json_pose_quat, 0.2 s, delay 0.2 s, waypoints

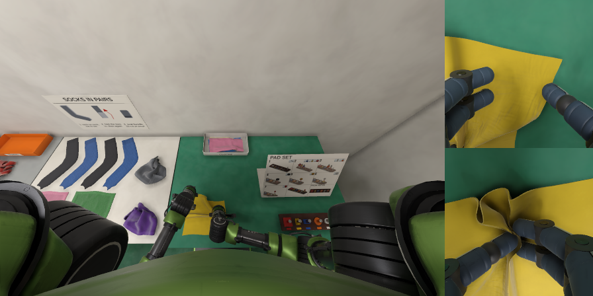R 204 19 816, -2 0 -100, -100 -3 2, 0, tips 0 -10 141, 12 3 144, -12 3 143. L 297 167 854, 2 0 -100, 100 -4 2, 45, tips 0 31 145, 12 -31 147, -12 -31 147. Base. Head 0 58. Camera 99 0 1730, 53 0 -85, 0 -100 0
{"right": {"position": [0.204, 0.019, 0.816], "rotation": [0.006, 0.719, -0.695, -0.009], "gripper": 0.000, "thumb": [0.000, -0.010, 0.141], "index": [0.012, 0.003, 0.144], "middle": [-0.012, 0.003, 0.143]}, "left": {"position": [0.297, 0.167, 0.854], "rotation": [0.006, 0.720, 0.694, 0.007], "gripper": 0.045, "thumb": [0.000, 0.031, 0.145], "index": [0.012, -0.031, 0.147], "middle": [-0.012, -0.031, 0.147]}, "base": [0.000, 0.000, 0.000], "head": [0.001, 1.013]}

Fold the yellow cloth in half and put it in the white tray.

{"right": {"position": [0.204, 0.019, 0.813], "rotation": [0.007, 0.717, -0.697, -0.010], "thumb": [0.000, 0.007, 0.132], "index": [0.012, -0.015, 0.135], "middle": [-0.012, -0.010, 0.137]}, "left": {"position": [0.244, 0.171, 0.843], "rotation": [-0.005, 0.754, 0.657, -0.003], "gripper": 0.042, "thumb": [0.000, 0.030, 0.146], "index": [0.012, -0.029, 0.147], "middle": [-0.012, -0.029, 0.147]}, "base": [0.000, 0.001, 0.000], "head": [0.007, 1.015]}
